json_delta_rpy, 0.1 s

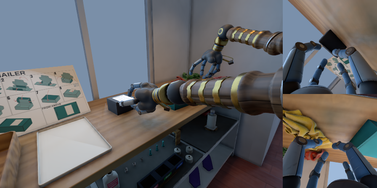R 621 -352 137, 42 -1 -91, 48 85 21, 115, tips 0 -48 179, 24 -1 181, 0 87 179, -19 0 179. L 631 221 87, 94 15 -31, -31 -5 -95, 32, tips 0 26 179, 53 0 179, 0 -26 179, -53 0 179. Base. Camera 86 498 305, 81 -50 -30, -54 -84 -6

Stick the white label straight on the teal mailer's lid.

{"left": {"position": {"x": 8.7, "y": 1.3, "z": -1.3}, "rotation": {"roll": 0.0, "pitch": 0.0, "yaw": -0.2}, "index": {"index_x": 2.0, "index_y": 0.0, "index_z": 0.0}, "ring": {"ring_x": -2.8, "ring_y": 0.0, "ring_z": 0.0}}}
